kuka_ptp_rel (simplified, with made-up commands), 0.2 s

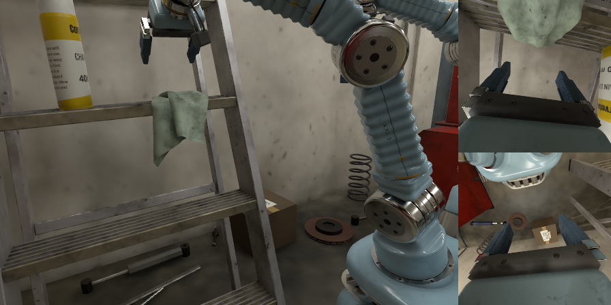R joints -68 24 -15 60 -6 113 52, 307 61 779, 0 0 -100, 0 100 0, 94. L joints 3 -3 -48 51 27 83 -52, 375 591 854, 80 1 -60, -1 100 0, 94. Torso joints 74. Camera -249 760 794, 87 -42 -26, -45 -89 -5

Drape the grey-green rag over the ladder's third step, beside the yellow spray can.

L: PTP_REL {A1 0.41, A2 -4.29, A3 0.97, A4 0.38, A5 -1.93, A6 2.30, A7 -0.29}
